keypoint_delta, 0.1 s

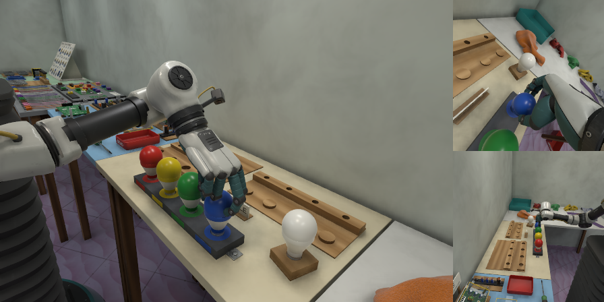R -1 282 428, 0 100 0, 76 0 -64, 45, tips 13 14 124, 24 74 125, 5 74 124, -10 43 56, -22 42 51. Base. Camera 372, 2 39 92, 100 -4 0

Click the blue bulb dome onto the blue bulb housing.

R501493500511500492484501507t504537490i497482495m500483495r500500500l501499501 B500500500
